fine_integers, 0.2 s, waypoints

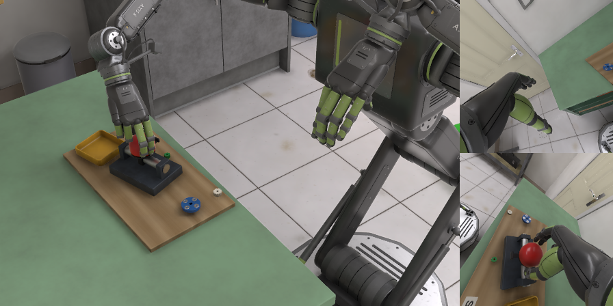R 500 -281 930, 0 0 -100, 27 96 1, 65, tips 15 7 124, 24 87 125, 6 87 126, -10 40 66, -21 39 59. L 379 189 1184, 0 0 -100, -100 0 0, 96, tips 15 12 123, 21 -106 124, 4 -106 125, -13 -107 122, -28 -104 102. Base. Camera 1082 761 1847, -48 -60 -63, -76 65 -3
49980,-28066,92965,4232,31098,84,6528,1526,653,12444,2400,8682,12534,581,8680,12550,-982,3988,6581,-2110,3932,5936,37878,18865,118371,22211,-22213,17,9600,1505,1199,12309,2109,-10566,12423,399,-10620,12530,-1253,-10688,12155,-2814,-10438,10221,0,0,0

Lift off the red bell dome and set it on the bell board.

49814,-28146,92681,3715,31167,100,5014,1535,1430,12445,2351,8058,12535,677,7787,12555,-986,3980,6577,-2166,3933,5949,37798,18837,118416,22224,-22210,-15,9600,1505,1197,12309,2109,-10566,12423,399,-10620,12530,-1253,-10688,12155,-2814,-10439,10221,-77,35,0
